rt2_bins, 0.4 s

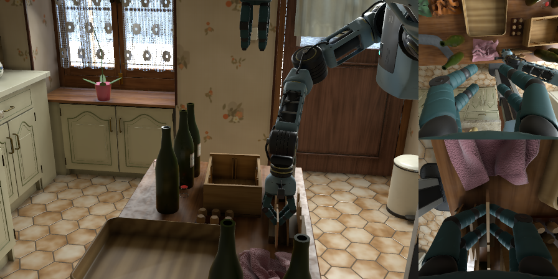R 362 95 102, 0 0 -100, 100 5 0, 0, tips 19 -7 129, 19 6 130, -19 6 130, -19 -7 130. L 440 228 597, 0 0 -100, 0 -100 0, 33, tips 19 24 131, 19 -24 131, -19 -24 131, -19 24 131. Base. Camera 367 1200 724, 16 -93 -34, -98 -18 1

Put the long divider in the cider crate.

0 130 126 189 128 128 128 255 128 128 128 128 128 128 128 128 128 128 128 128 128 128 128 128 128 128 180 128 128 128 128 128 128 128 128 128 128 128 128 128 128 128
